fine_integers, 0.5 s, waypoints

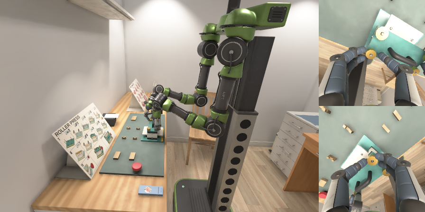R 472 -124 968, 0 0 -100, -69 -72 0, 21, tips 0 -19 144, 12 15 145, -12 22 147. L 421 14 971, 0 0 -100, 33 -94 0, 28, tips 0 23 146, 12 -22 146, -12 -22 147. Base. Camera 377 961 1510, 3 -93 -37, -100 -4 3
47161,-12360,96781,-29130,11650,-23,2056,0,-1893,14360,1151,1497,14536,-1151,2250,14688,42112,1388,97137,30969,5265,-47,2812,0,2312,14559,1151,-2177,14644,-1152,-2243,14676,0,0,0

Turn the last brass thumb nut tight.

47178,-12264,96845,-29127,11637,-29,547,0,-1728,14378,1151,695,14137,-1151,2215,14678,42225,1468,96602,30950,5298,-13,1801,0,1813,14559,1151,-1314,14643,-1151,-1744,14677,3,-3,1
